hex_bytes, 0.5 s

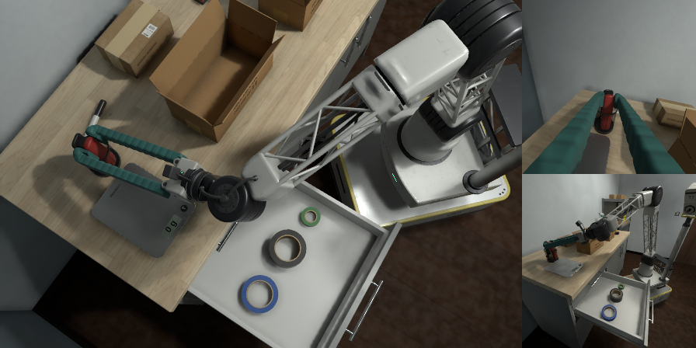R -394 950 362, -86 33 40, 41 -3 91, 32. Camera 1377, 0 96 30, 100 0 0

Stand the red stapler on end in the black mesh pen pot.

7F97FE806800800800A73
